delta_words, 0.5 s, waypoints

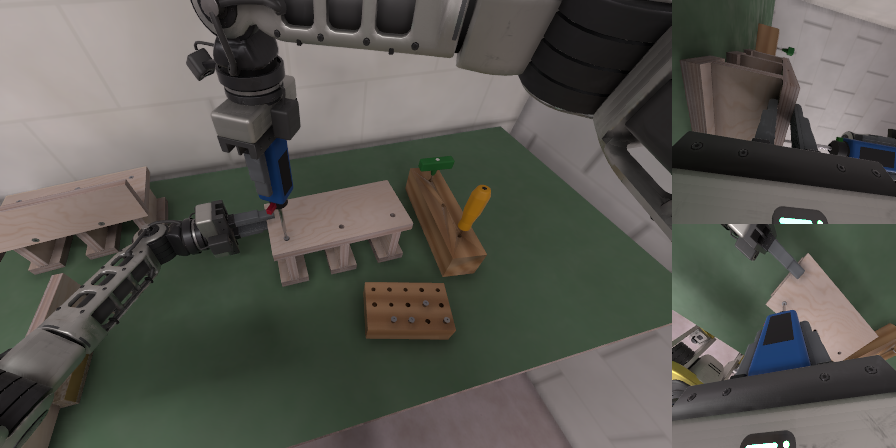R -91 270 319, -1 100 0, 33 0 94, 42. L -133 428 374, 96 0 29, 0 -100 -1, 18. Base. Head 0 50. Camera 535, 0 76 65, 100 0 0

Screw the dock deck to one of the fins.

R right 2 down 23 away 3 cw 2 tipright 1 close 10 L left 1 down 5 near 1 tipaway 0 close 17 B500500500 E501500
